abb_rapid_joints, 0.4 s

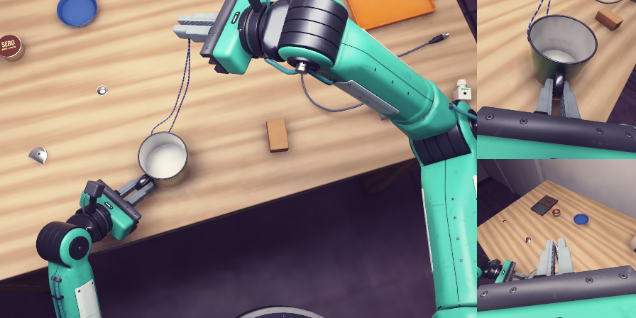R joints 74 33 -36 100 -115 79 12, 709 -146 1253, 67 52 -52, 62 -79 1, 6. L joints 27 9 -18 100 56 -80 141, 632 30 895, 29 -77 -57, -93 -36 0, 12. Torso joints 619. Camera 348 -32 1892, 23 -13 -96, -48 -88 0
T_ROB_R: MoveAbsJ [74.1,33.4,-36.3,99.8,-115.0,78.7,12.3], vmax, fine, tool0;
T_ROB_R: g_MoveTo 5.6;
T_ROB_L: MoveAbsJ [26.9,9.3,-17.8,99.8,56.2,-79.8,141.1], vmax, fine, tool0;
T_ROB_L: g_MoveTo 11.8;
Set_torso [619.4];

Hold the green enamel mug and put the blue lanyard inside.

T_ROB_R: MoveAbsJ [84.4,27.7,-37.6,97.2,-118.6,85.4,20.7], vmax, fine, tool0;
T_ROB_R: g_MoveTo 0.0;
T_ROB_L: MoveAbsJ [26.8,9.3,-17.8,99.8,56.2,-79.7,141.0], vmax, fine, tool0;
T_ROB_L: g_MoveTo 0.1;
Set_torso [620.7];
